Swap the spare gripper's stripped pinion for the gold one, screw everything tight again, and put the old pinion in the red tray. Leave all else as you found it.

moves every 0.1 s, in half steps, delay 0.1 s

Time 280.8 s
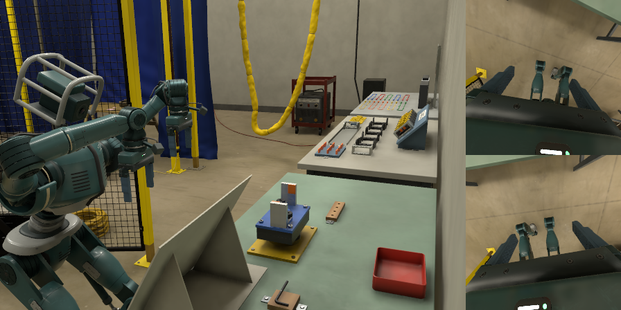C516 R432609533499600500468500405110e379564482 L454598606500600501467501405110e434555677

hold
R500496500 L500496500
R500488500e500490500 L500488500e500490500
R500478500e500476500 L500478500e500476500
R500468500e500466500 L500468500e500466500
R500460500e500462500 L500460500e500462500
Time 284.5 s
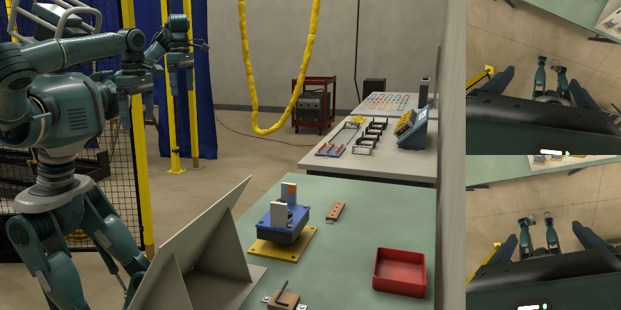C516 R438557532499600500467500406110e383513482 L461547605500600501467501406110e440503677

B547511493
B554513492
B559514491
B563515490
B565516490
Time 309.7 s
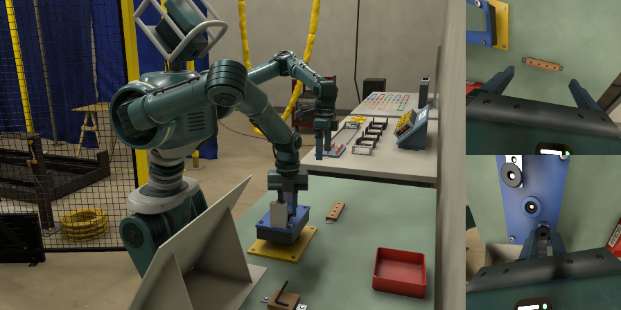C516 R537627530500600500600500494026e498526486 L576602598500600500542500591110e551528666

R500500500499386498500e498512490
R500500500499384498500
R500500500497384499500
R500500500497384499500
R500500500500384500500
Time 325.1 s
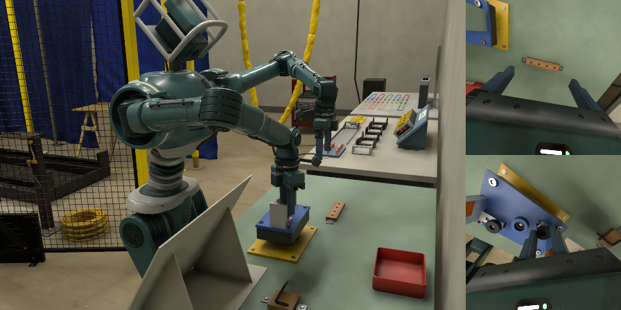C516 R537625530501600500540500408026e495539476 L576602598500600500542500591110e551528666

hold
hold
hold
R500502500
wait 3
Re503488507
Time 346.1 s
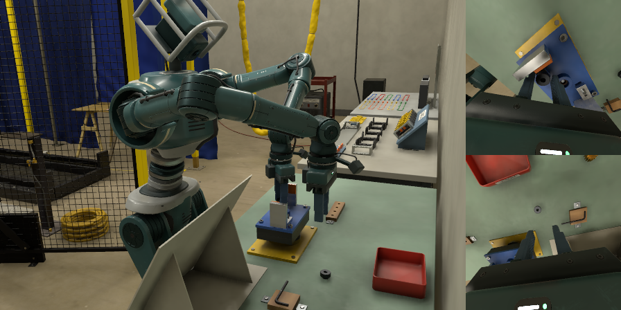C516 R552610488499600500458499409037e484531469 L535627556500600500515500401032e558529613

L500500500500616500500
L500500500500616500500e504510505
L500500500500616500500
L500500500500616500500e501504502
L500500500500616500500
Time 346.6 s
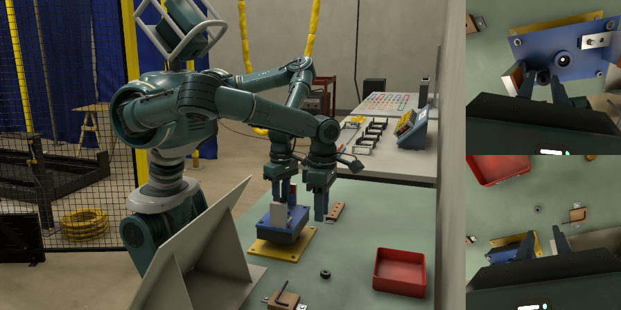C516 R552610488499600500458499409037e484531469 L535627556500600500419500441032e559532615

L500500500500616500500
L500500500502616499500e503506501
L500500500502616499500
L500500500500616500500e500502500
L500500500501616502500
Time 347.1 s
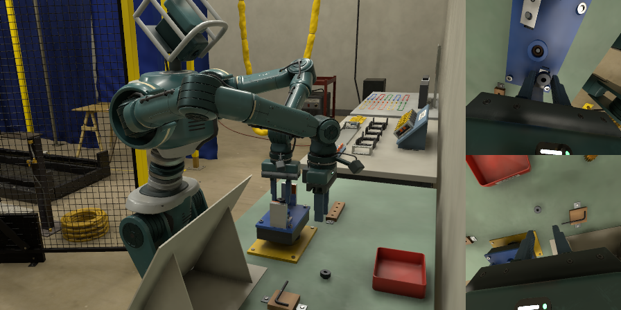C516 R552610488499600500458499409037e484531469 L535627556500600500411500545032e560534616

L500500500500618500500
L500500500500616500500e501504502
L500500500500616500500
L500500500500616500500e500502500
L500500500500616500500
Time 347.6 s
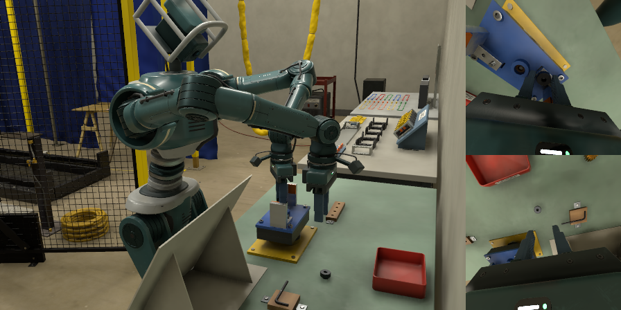C516 R552611488499600500458499409037e484531469 L535627556500600500500500600032e560535617

L500500500500616500500e500500500
L500500500500616500500
L500500500500616500500
L500500500500616500500e502500504
L500500500500610500468
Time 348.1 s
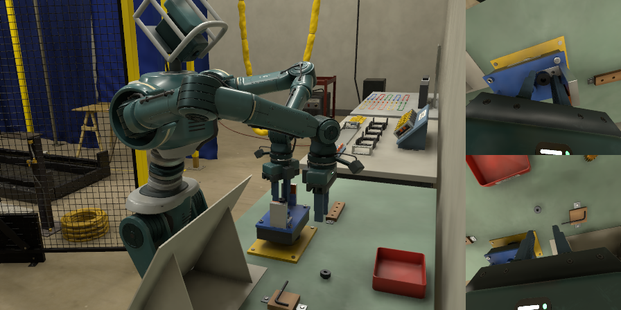C516 R552610488499600500458499409037e484531469 L535627556500600500589500546032e561536617

L500500500500568500500
L500500500500524500500
hold
L500500500500492500500
L502500499500450500500
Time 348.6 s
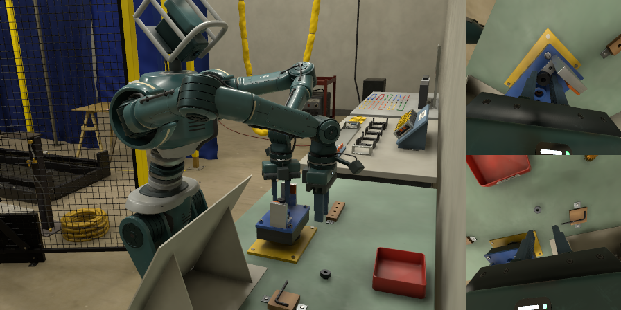C516 R552610488499600500458499409037e484531469 L535627556500600500600500507026e561537617

L502500499500406500500e498494496
L500500500500388500500
L500500500499384498500
L500500500499384498500e497496495
L502500499500384500500
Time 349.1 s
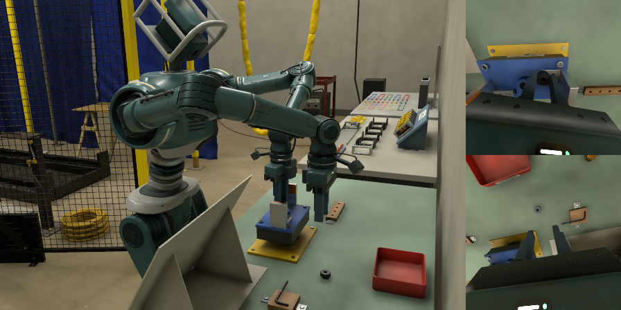C516 R552610488499600500458499409037e484531469 L535627556500600500556500583026e561536617

L502500499500384500500e497494495
L500500500500384500500
L500500500499384498500e496490497
L500500500499384498500
L502500499500384500500
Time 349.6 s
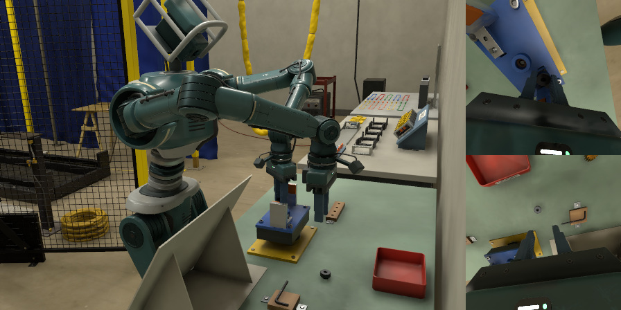C516 R552611488499600500458499409037e484531469 L535627556500600500453500588026e560534616

L502500499500382500500e497494495
L502500499500382500500
L500500500500384500500
L502500499500384500500e497492493
L502500499502384499500
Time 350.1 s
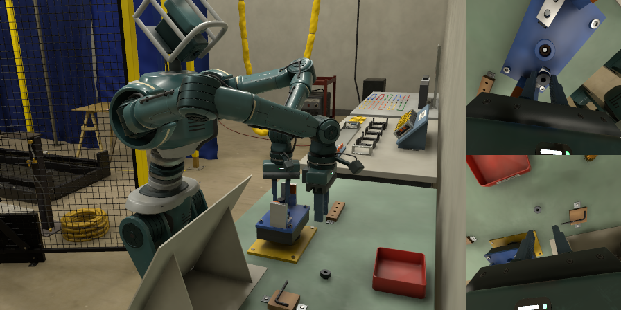C516 R552610488499600500458499409037e484531469 L535627556499600500400499498026e560534616

L502500499501384497500
L500500500499384498500e496490495
L502500499499384498500
L502500499500382500500e495490494
L502500499500382500500
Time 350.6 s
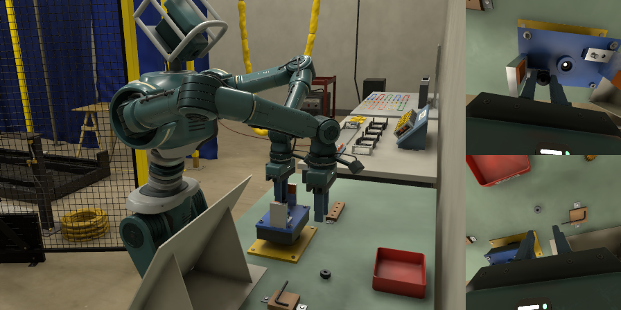C516 R552611488499600500458499409037e484531469 L535627556500600500456500410026e559531615

L502500499501384497500
L500500500499384498500e494486492
L500500500499392498500
L502500499500432500500
L502500499500476500500
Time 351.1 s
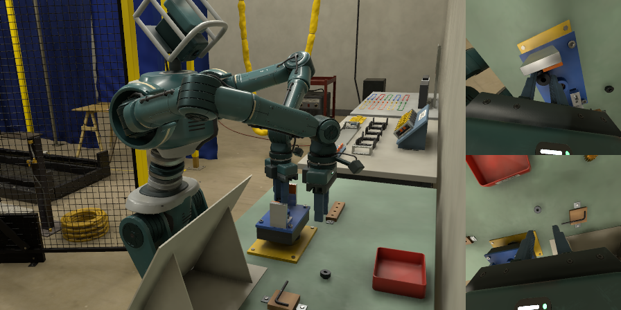C516 R552610488499600500458499409037e484531469 L535627556500600500554500416026e558528613

L500500500500496500500
hold
L500500500500500500510
L500500500500500500506
hold
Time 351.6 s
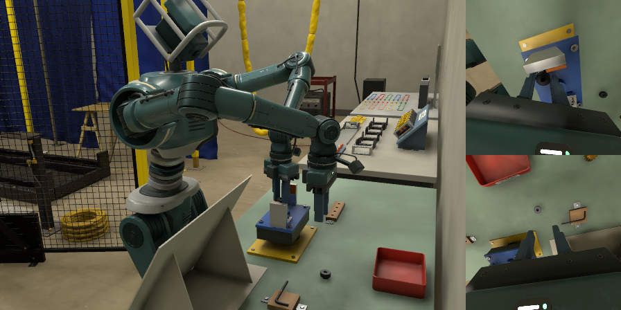C516 R552610488499600500458499409037e484531469 L535627556500600500558500418034e558528613

L500500500
L500500500500508500500
L500500500500548500500
L500500500500592500500e502504504
L500500500500612500500
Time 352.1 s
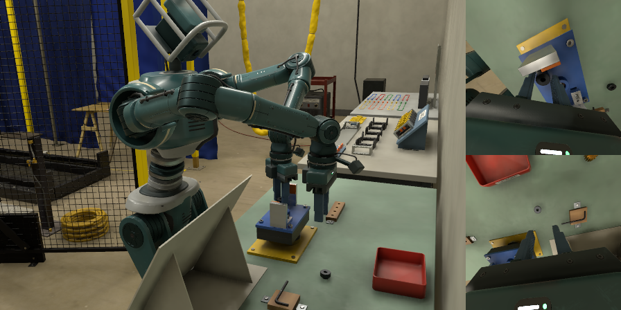C516 R552611488499600500458499409037e484531469 L535627556500600500536500407032e558529614

L500500500500616500500
L500500500500618500500e504508505
L500502500500618500500
L500500500502616499500e503506501
L500500500502616499500
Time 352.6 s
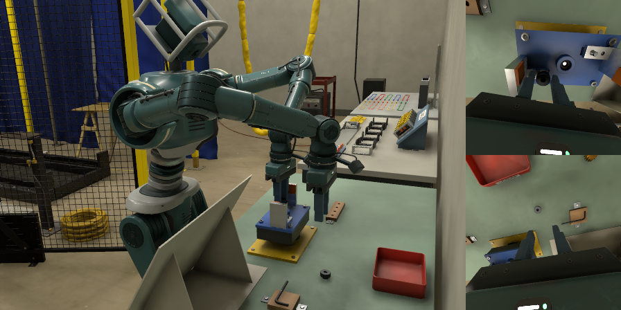C516 R552610488499600500458499409037e484531469 L535627556500600500433500425032e559531615

L500500500500616500500e502506504
L500500500501616502500
L500500500500616500500e502504504
L500500500500616500500
L500500500500616500500e501502502
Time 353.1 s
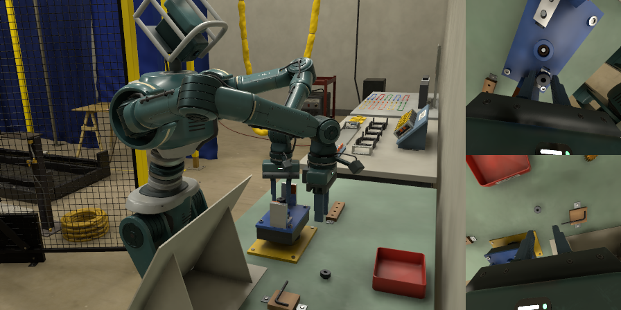C516 R552610488499600500458499409037e484531469 L535627556500600500403500525032e560533616

L500500500500616500500
L500500500500616500500
L500500500500616500500e501502502
L500500500500616500500
L500500500502616499500
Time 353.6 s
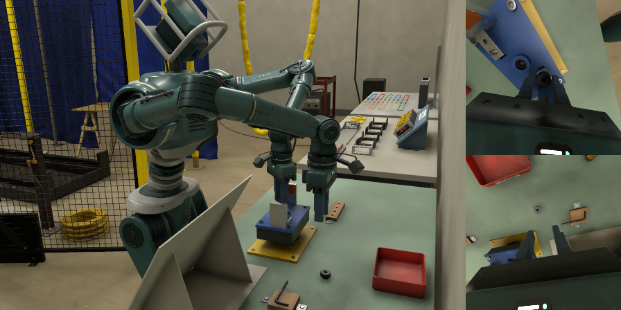C516 R552610488499600500458499409037e484531469 L535627556500600500478500597032e560534617

L500500500502616499500e503506501
L500500500500616500500e500500500
L500500500500618500500
L500500500500618500500e501504502
L502500499501616502500
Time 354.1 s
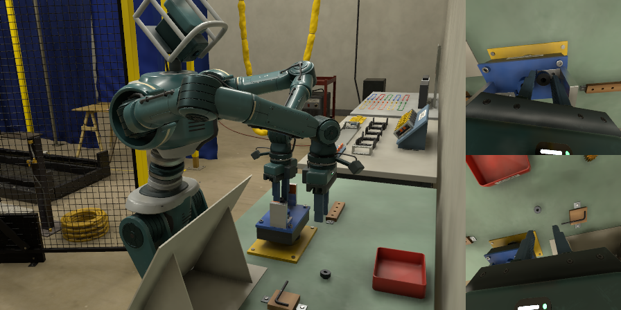C516 R552611488499600500458499409037e484531469 L535627556500600500577500564032e560536617

L500500500501608502468e501502502
L500500500500568500500
hold
hold
L500500500500492500500
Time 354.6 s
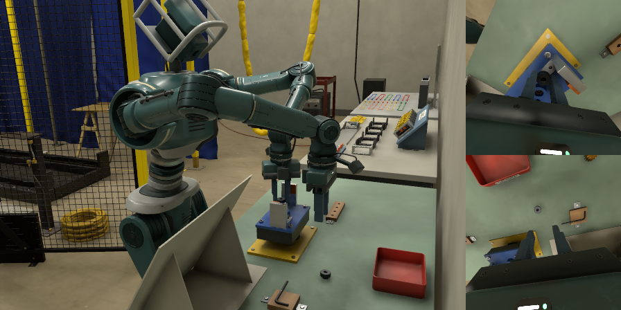C516 R552610488499600500458499409037e484531469 L535627556500600500600500507025e561536617

L500500500500452500500
L500500500500408500500e500496500
L500500500500386500500
L500500500500384500500e498496496
L500500500500384500500
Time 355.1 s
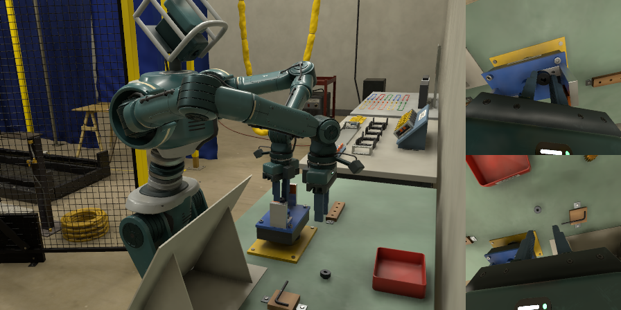C516 R552610488499600500458499409037e484531469 L535627556500600500573500568025e561536617

L500500500499384498500e497496495
L500500500499384498500
L500500500500384500500e496490497
L500500500500382500500
L500500500500382500500
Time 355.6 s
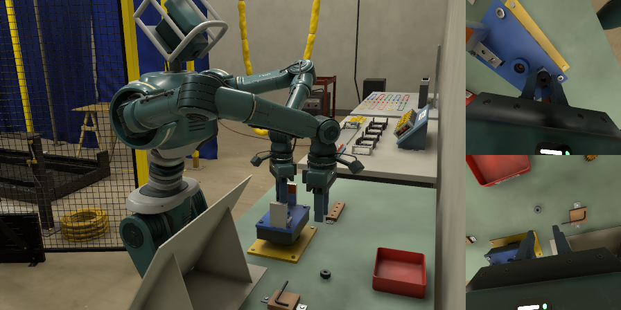C516 R552611488499600500458499409037e484531469 L535627556500600500473500596025e560535617

L499500498500384500500e498492496
L499500498500384500500
L499500498500384500500
L500500500500384500500e498496496
L502500499500384500500
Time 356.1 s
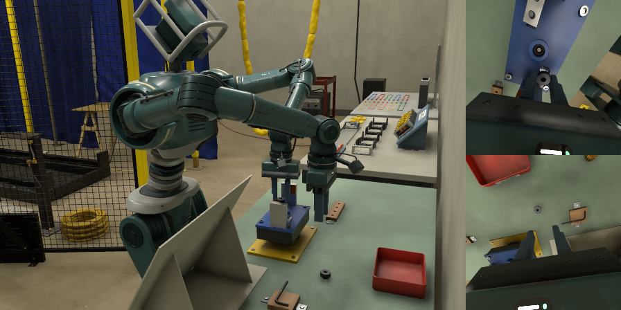C516 R552610488499600500458499409037e484531469 L535627556499600500402500520025e560533616

L502500499502384499500e497492493
L502500499500382500500
L502500499499382498500e495488494
L502500499501384497500
L502500499499384498500
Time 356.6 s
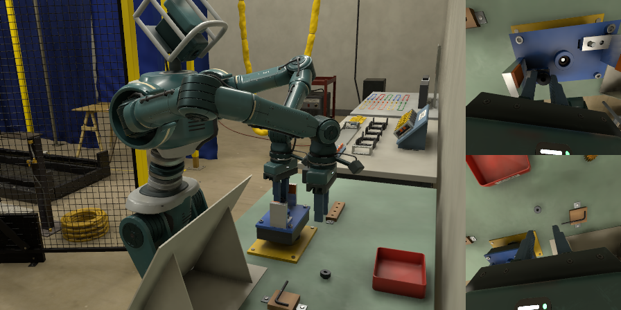C516 R552611488499600500458499409037e484531469 L535627556499600500430499429025e559531615

L502500499499384498500e495488494
L502500499500384500500
L502500499500384500500e495488494
L503498501500392500500
L501494502500432500500
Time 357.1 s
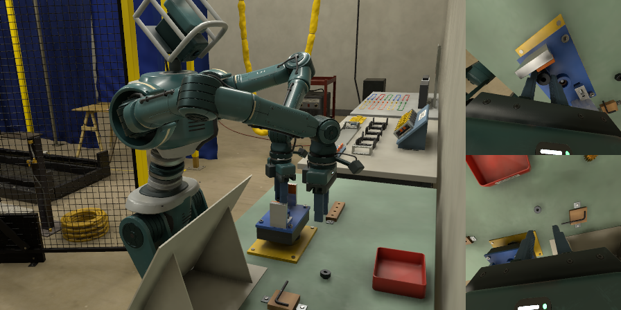C516 R552610488499600500458499409037e484531469 L535627556500600500540500408025e558529614

L501492502500474500500
L501494502
hold
L500498500
hold
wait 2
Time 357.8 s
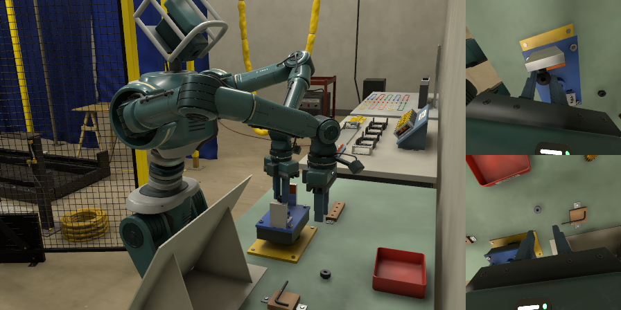C516 R552610488499600500458499409037e484531469 L535625556499600500558500418025e557527614

R487500524 L500464500
R471498551 L504430503500506500500
R458496575 L523424520500528500500e495462551
R450496587 L549442539500552500500e503484573
R449496590 L571468553500576500500e520538601
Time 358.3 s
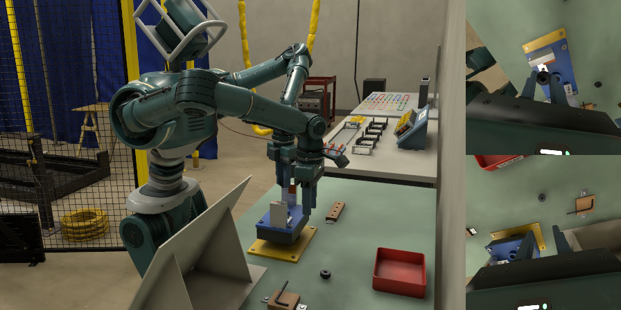C516 R545610500500600499458499409037e483529469 L539612559500600500545500411025e557521620

R452498586 L585494564500592500500e526586609
R458498575 L593516572500598500500e514580602
R463498563 L590532571502596499500
R477498540 L562566548502568499500
L530604521502534499500
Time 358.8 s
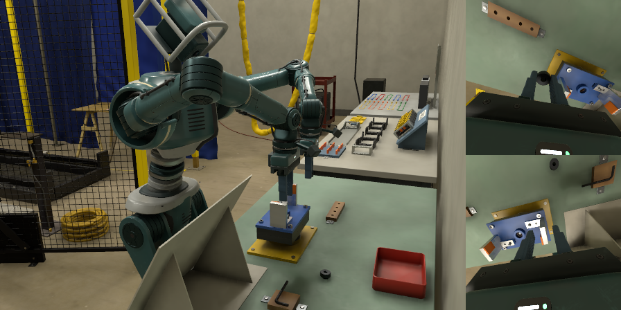C516 R534609521500600499458499409037e485523473 L562615576500600500465500406025e560536647

L511624504e511556482
L504628498e511558471
R498500501 L499612498e507552472
L497592499
L499562498
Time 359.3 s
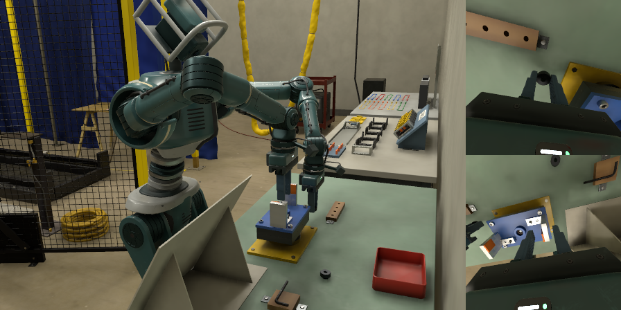C516 R533609522500600499458499409037e486523474 L564646578500600501457500410025e562551643

L501536497
L499518498
hold
hold
hold
hold
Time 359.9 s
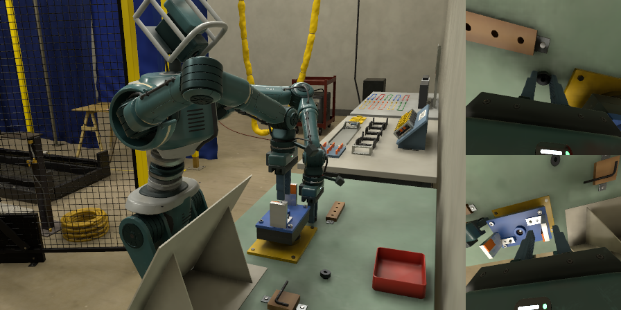C516 R533609522500600499458499409037e485523474 L564653578500600500457500410025e563557641

R500526500501502502500 L500504500498500501512
R499552498501504502500e517520503
R499556498e518520505 L500504500500500500500
R500542500500500500463
R500524500
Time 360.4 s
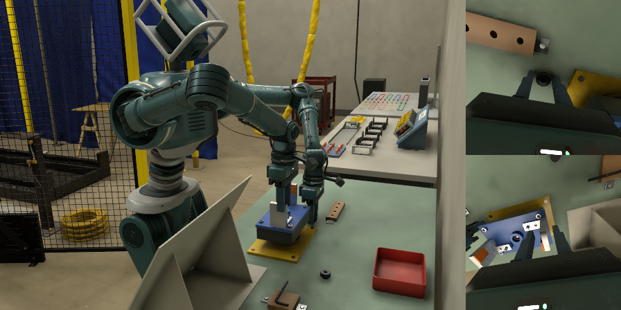C516 R533619521499600500456499410037e488526474 L564654578500600500457500410037e563557641

hold
R500500500
hold
hold
L500494500
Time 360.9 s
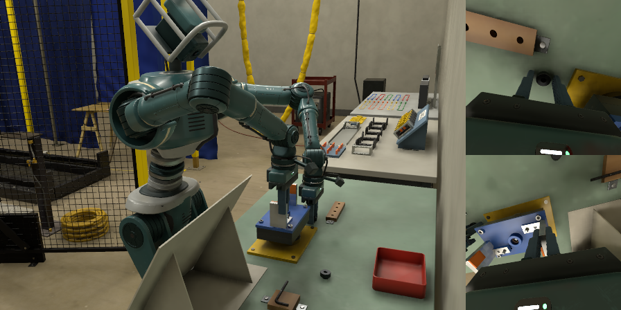C516 R533621521499600500456499410012e489528474 L564654578500600500457500410037e563557641

L500468500
L500436500
Re500500500 L500408500e498448523
L498392501e495440522
L498384501e491440524
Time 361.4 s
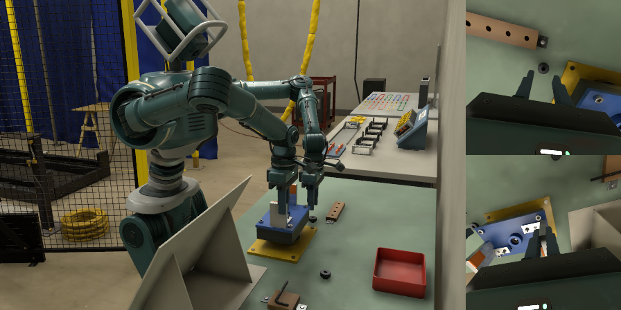C516 R533621521499600500456499410012e489528474 L564638578500600500457500410037e562550644

L498386501e489444523
L498398501
L500416500
L500452500
hold
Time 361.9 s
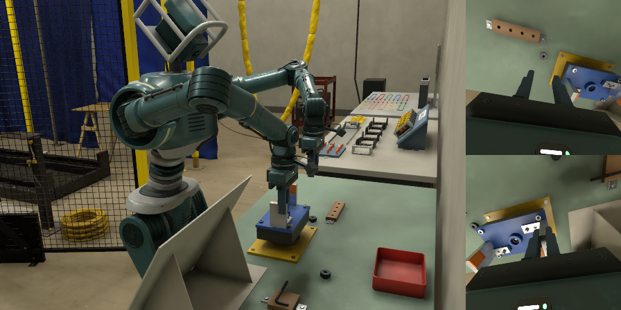C516 R533621521499600500456499410012e489528474 L564611578500600500457500410037e559536650

L500500500
hold
R500498500 L496500497500500500497
R500486500 L474500486
R500470500 L447498472
R500462500 L424496460
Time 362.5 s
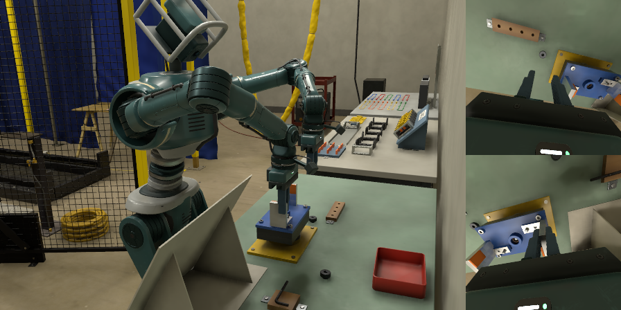C516 R533620521499600500456499410012e489528474 L561611577500600500457500410034e559536649

R501462493 L410496454e506484438
R513468465 L416498457e504482437
R525478431 L436498466
R534490407500498500500 L465498481
R536500397500496500500
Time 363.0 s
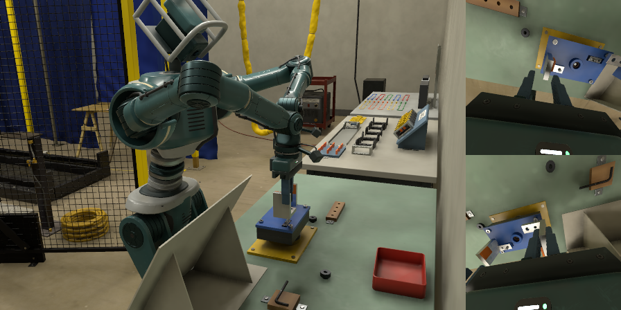C516 R536611514499600500456499410012e484525471 L541610566500600500457500410034e561532635

R532520408e487522482
R526540428
R515560460
R505576487
R502582499
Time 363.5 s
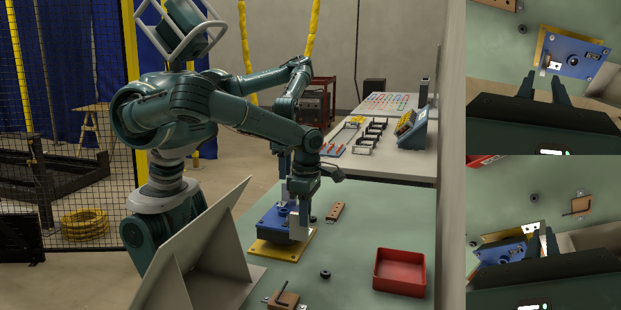C516 R543619493498600500458500409012e481533466 L539610565500600500457500410034e561532634

R501582502e515556500
R501572502e511552499
R499560503
R501544502
R498530501
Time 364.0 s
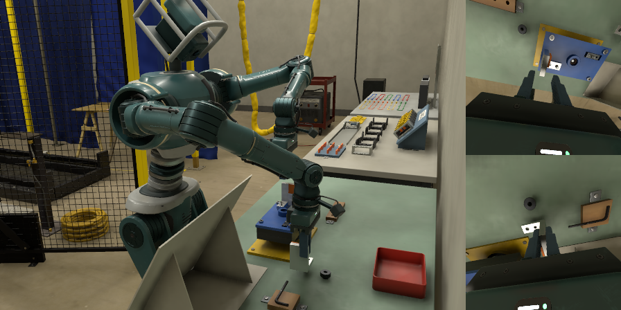C516 R543639493498600500458499409012e485546467 L539610565500600500457500410034e561532634

R500512500
hold
hold
R500504500500500500523 L500524500
L500548500
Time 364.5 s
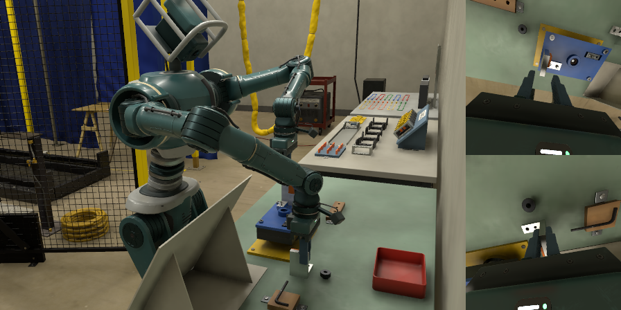C516 R543643493498600500458499409012e486548467 L539610565500600499457500410034e561532634

R500504500 L502554499
L502542499500500500466
L500524500
L498508501
hold
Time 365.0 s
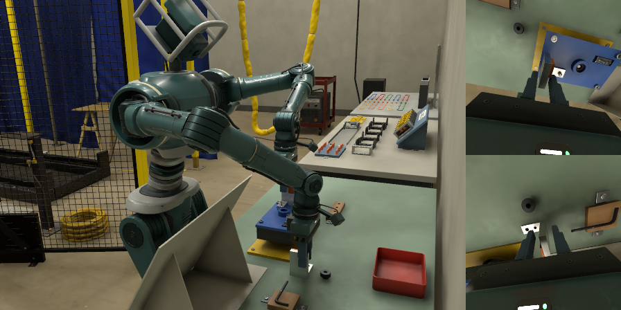C516 R543644493498600500458499409035e486548467 L539621565500600500457500410018e562538632

hold
hold
R500494500
R500466500
R500432500500502500500
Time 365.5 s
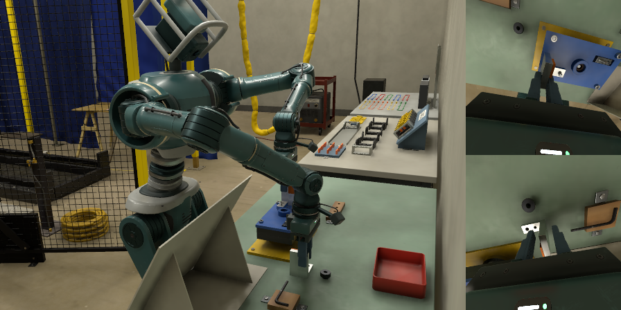C516 R543642493498600500458499409035e486548467 L539621565500600500457500410011e562538632

R497406499500518500500
R496402502500540500500
R496430502500568500500e487454500
R496466502501592502500e495468504
R496486502501602502500e501480506
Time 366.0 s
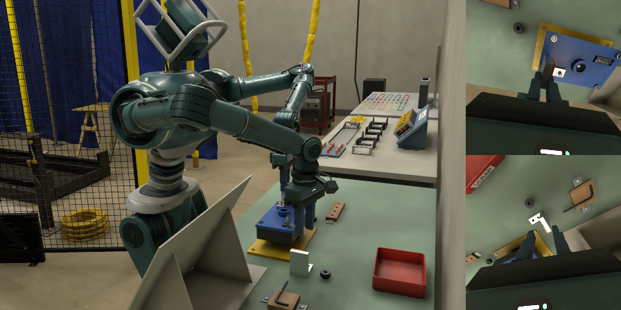C516 R543622493499600500433499426035e481536465 L539621565500600500457500410011e562538632

R496492502498604501500
R496492502498604501500
R495492503500604500500e493502494
R495492503500604500500
R496492502500604500500
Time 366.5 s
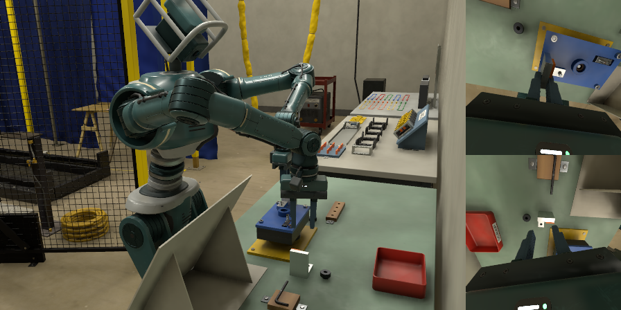C516 R541619493498600500403498523035e480532466 L539621565500600500457500410011e562538632

R498490501500604500500
R496490502500604500500e494498496
R495492503500604500500e496500497
R495492503500606500500
R496490502498606501500
